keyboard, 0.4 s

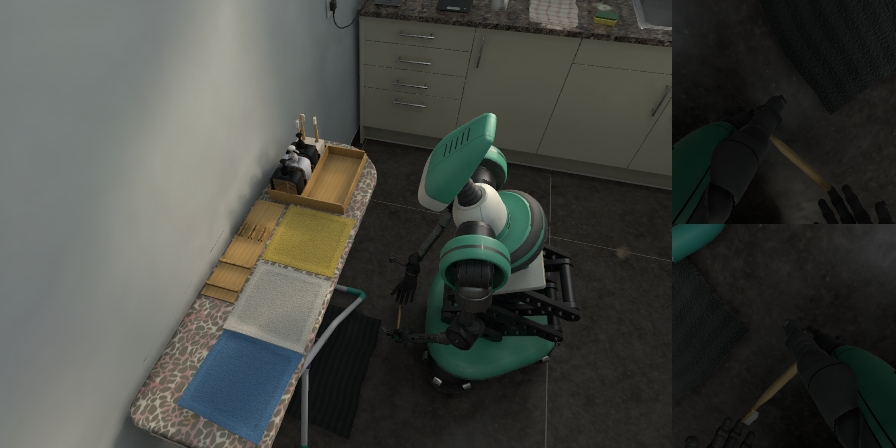R 218 1754 998, -25 33 -91, -6 93 35, 30, tips 56 104 74, 27 144 97, 4 153 102, -18 145 97, -40 123 85. L 206 1752 909, 17 30 94, 20 -94 27, 29, tips 55 -104 75, 26 -140 101, 4 -156 99, -18 -145 98, -40 -123 85. Base. Camera 1903, -4 76 65, 100 5 0

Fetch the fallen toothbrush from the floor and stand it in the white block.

R> x3 middle 0 1 -1 L> x3 middle 0 2 2 ring 0 1 2 B -99 -7 -2.5
